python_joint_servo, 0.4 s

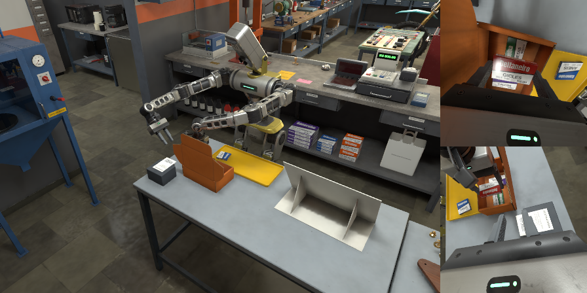R joints 77 30 -65 40 112 -88 -84, 598 -192 1002, -1 69 -72, 100 2 0, 34. L joints 87 -3 -104 55 96 -77 -32, 515 -37 912, 0 0 -100, -100 -2 0, 83. Torso joints 446. Base. Camera 1460 919 1883, -63 -54 -56, -64 77 -3
right.servo_j([1.339, 0.518, -1.132, 0.695, 1.959, -1.527, -1.462])
right.gripper.move(0.034)
left.servo_j([1.526, -0.045, -1.811, 0.960, 1.673, -1.349, -0.552])
left.gripper.move(0.083)
torso.move(0.446)
base.move(0.000, 0.000, 0.000)

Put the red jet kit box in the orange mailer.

right.servo_j([1.338, 0.519, -1.132, 0.697, 1.959, -1.527, -1.462])
left.servo_j([1.417, -0.085, -1.853, 0.863, 1.629, -1.266, -0.588])
left.gripper.move(0.079)
